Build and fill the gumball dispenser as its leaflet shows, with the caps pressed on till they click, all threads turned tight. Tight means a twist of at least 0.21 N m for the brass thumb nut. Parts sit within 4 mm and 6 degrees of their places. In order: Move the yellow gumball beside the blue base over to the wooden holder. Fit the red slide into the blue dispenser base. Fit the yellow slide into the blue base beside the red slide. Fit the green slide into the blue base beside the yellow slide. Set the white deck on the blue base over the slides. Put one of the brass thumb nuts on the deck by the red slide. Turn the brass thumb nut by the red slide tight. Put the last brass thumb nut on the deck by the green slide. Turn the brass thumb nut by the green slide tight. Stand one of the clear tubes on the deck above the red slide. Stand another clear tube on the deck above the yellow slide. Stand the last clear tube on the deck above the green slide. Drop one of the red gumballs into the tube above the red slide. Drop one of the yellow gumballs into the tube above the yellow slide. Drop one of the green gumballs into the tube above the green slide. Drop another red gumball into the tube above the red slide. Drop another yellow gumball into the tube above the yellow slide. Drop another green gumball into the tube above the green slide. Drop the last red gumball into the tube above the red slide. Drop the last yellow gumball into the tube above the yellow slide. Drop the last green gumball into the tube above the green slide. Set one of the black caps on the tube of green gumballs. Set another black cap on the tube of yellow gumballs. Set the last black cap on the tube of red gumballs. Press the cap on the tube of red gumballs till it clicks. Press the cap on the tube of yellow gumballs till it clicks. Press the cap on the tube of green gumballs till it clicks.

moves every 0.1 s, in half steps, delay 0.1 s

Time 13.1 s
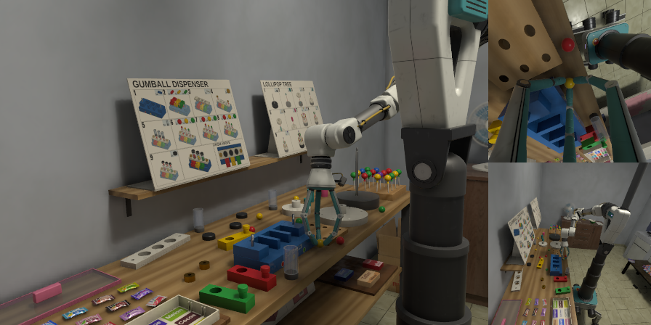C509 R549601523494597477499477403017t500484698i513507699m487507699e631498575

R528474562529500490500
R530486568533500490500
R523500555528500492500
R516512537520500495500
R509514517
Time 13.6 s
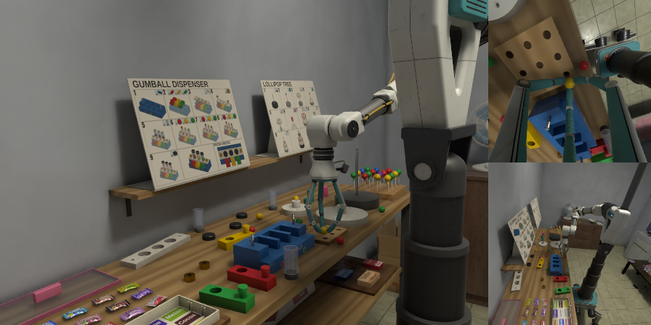C509 R555598538499600498498498400017t500484698i513507699m487507699e632494576

R504510506
hold
hold
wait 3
R500504498i488492495
R500510498
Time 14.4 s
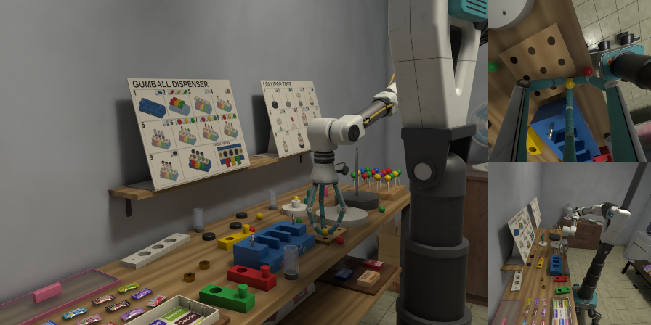C509 R555600539500600499498499400017t500484698i513507699m487507699e632495576

R500512498
R500510498
hold
hold
hold
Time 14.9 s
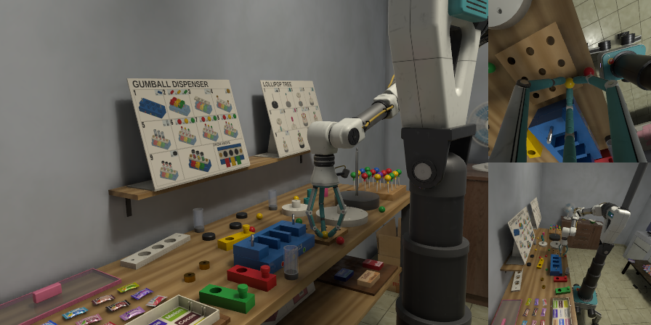C509 R555602539500600499498499400017t500484698i513507699m487507699e632496575

Rt500507498i491494497m509494497
Rt500502499i497498499m503498499
Rt500499500i501500500m499500500
Rt500499500i501501500m499501500
Rt500498500i501501500m498501500
Rt500498500i502501500m498501500
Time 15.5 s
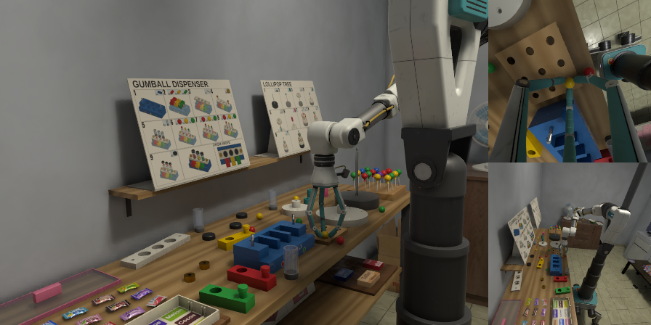C509 R555602539500600499498499400021t500483698i515508699m486508699e632496575

Rt500494500i505503500m494503500
Rt500495501i505503500
hold
Rm498501500
R500494496i501501500
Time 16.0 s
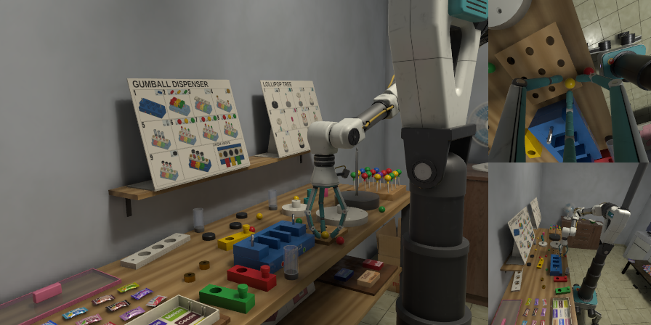C509 R555602539500600499498499400034t500476699i520511699m480511699e632496575

R495478490
R489460481t500499500
R469454454502498500500
R447458423500496500500e428504500
R432466398500494498500
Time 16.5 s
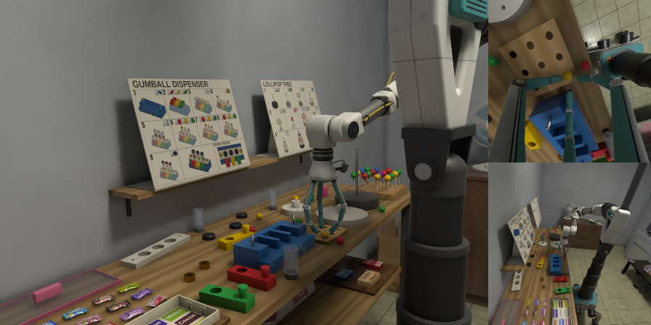C509 R553597535500600500499500400036t500475699i521512699m479512699e630495576

R423468388500492498500
R421466385500490500500
R421464385500488500500
R421462385500486500500
R419462387500484500500
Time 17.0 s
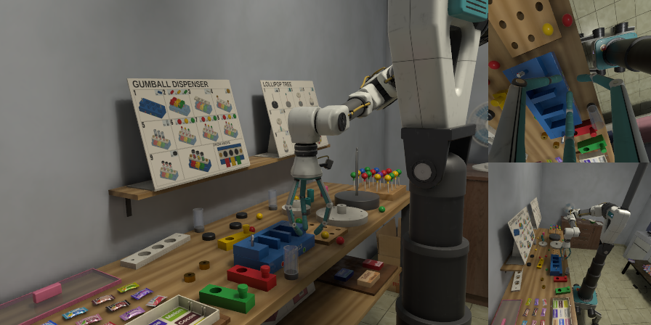C509 R537590512500600500505500400036t500475699i521512699m479512699e606499572

R421464387500480500500
R419468387500478500500
R419480387500472500500
R419496387500470500500
R421514389500466502500e393506418
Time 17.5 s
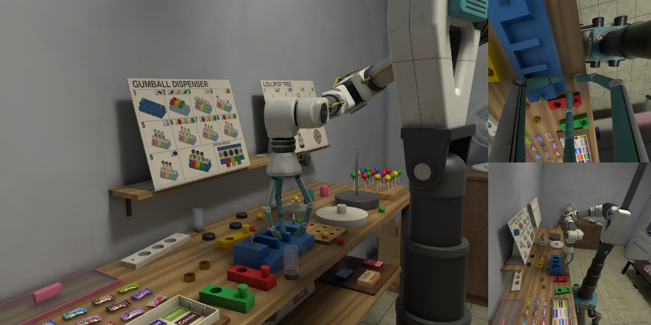C509 R520584488501600500521500402036t500475699i521512699m479512699e579501560

R428528398500466502500
R447538423500472502500
R467540450500482502500
R484530475
hold
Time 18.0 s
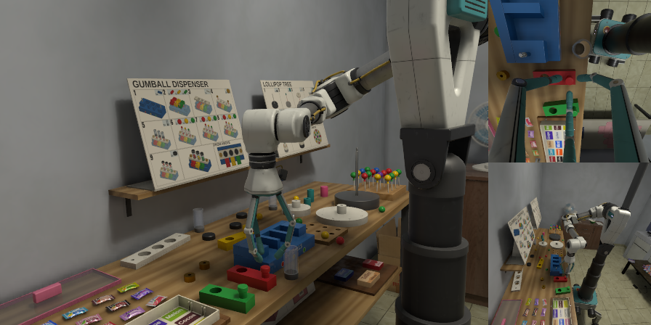C509 R508590471500600501540500408036t500475699i521512699m479512699e562504545

hold
R500500498500500500500
R500500498
hold
hold
R500510498
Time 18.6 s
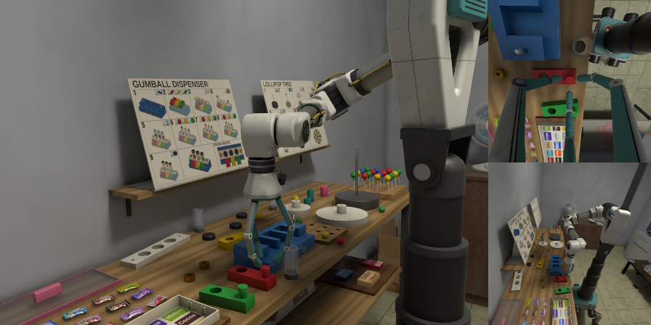C509 R508592471500600500540500409036t500475699i521512699m479512699e561505543

R500520498
R500528498
R498528496t500503500i498499500m502499500
R500522496t500508500i493496500m507496500
Rt500512500i490494500m510495500
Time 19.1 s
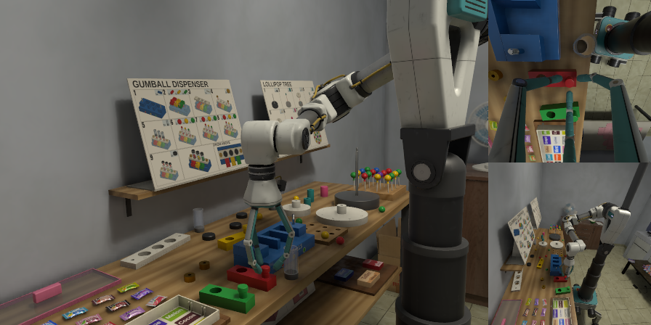C509 R508596471500600500540500409033t500477699i520512699m480511699e562507542

R500504498t500502500i499499500m501500500
Rt500505498i494497498m506497498
Rt500509496i488493495m512493495
Rt500515495i482490493m518489493
Rt500513496
Rm516491494
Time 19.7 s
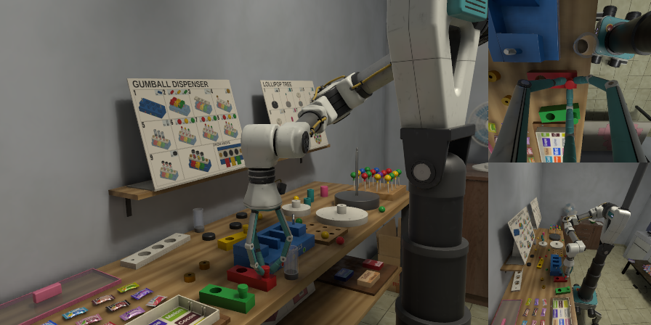C509 R508598471500600500540500409016t500486698i513507698m487507698e562507542

hold
hold
R500478498
R502458500
R506430504502500500500
R515416511504500498500
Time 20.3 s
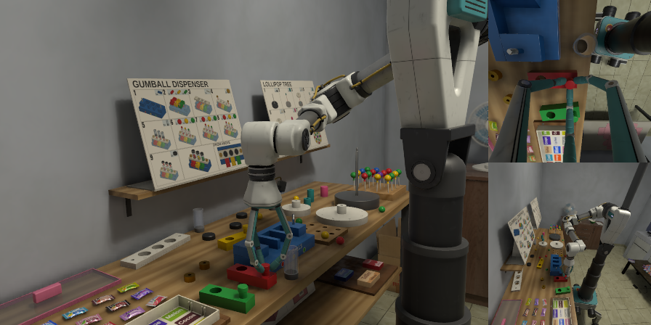C509 R508595471500600500540500409016t500486698i513507698m488508698e562506543

R521398517506500498500
R528390524506500496500
R532388532508500494500
R535400546511502489500
R538442562515502487500
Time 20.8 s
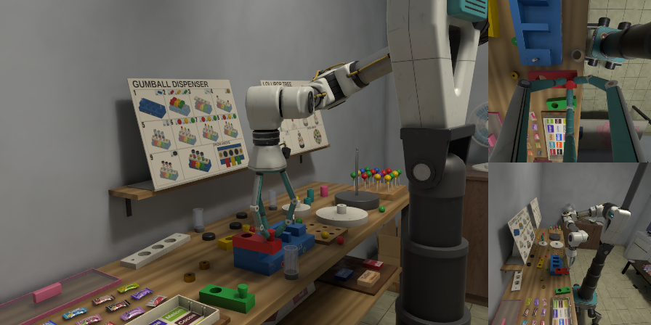C509 R512575475501600503540502409016t500486698i513507698m488508698e562496549

R539490576515502487500
R535534576511502489500
R532558566508500494500
R521562543
R511554521
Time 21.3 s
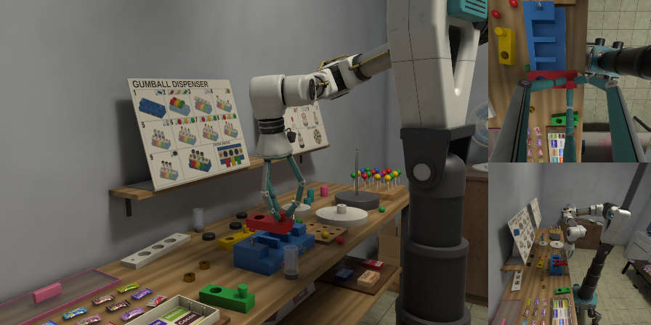C509 R520572491509599512539507408016t500486698i513507698m488508698e567491556

R504534506502500500500
R502518500
hold
hold
hold
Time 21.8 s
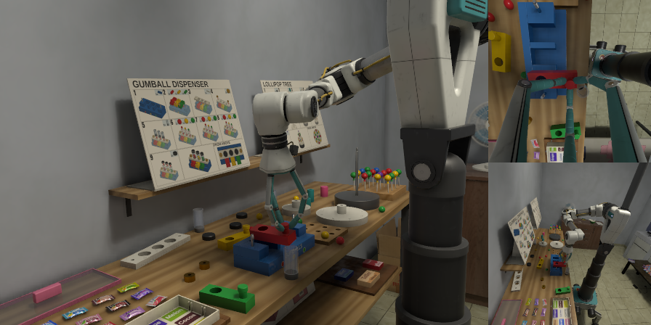C509 R522580494509599513540508409016t500486698i513507698m488508698e569495557

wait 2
R498506496502502502500
R496514494
R496516492502502502500
R494512492
R498512496496502504500
R502516502490500509500
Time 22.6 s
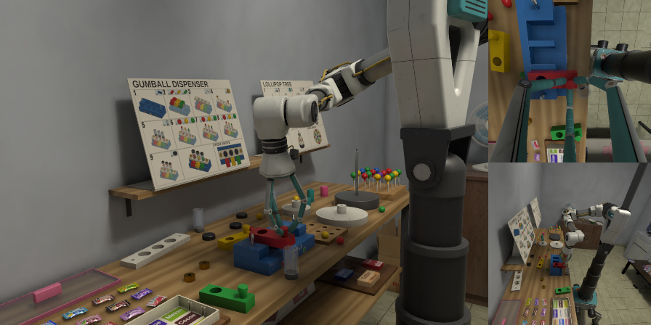C509 R521582493509599514539509408016t500486698i513507698m488508698e569496555

R509522510483500513500
R511528515479498517500
R509526511483498513500
R504520506
R500510500
